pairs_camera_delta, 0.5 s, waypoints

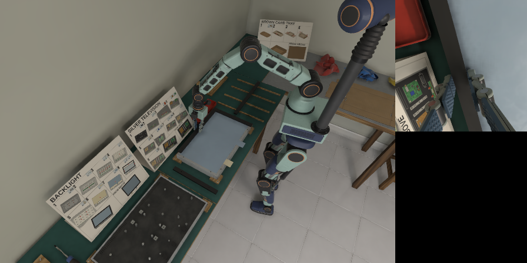R 2 -22 1553, -1 64 76, 85 41 -34, 23. Base. Camera 1226, 0 -65 -76

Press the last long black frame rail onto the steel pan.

position x=+0 y=+0 z=+0 rotation rx=-0.3 ry=-0.4 rz=-0.3 grip=+15 | base forward=+0 left=+0 turn_left=+0.0
